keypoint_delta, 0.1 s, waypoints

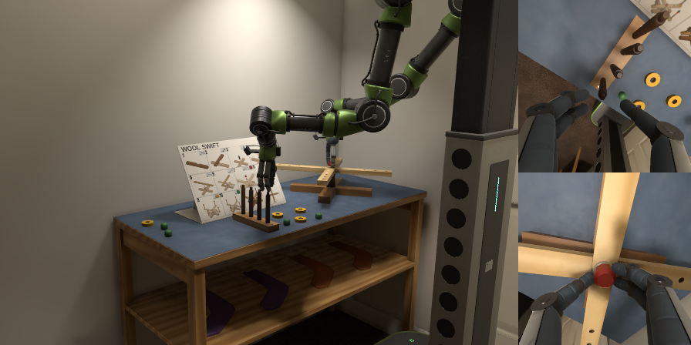R 322 410 2089, 1 100 9, 1 -9 100, 24, tips 0 -22 144, 12 18 146, -12 20 146. L 33 391 1594, 0 100 0, 34 0 94, 43, tips 0 31 146, 12 -30 147, -12 -30 146. Base. Camera 1351, 0 21 98, 100 0 0

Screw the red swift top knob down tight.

R500495503499500491500500504t500497500i500505500m500505500 L499500500502500504499500496t500500500i500500500m500499500 B500501500
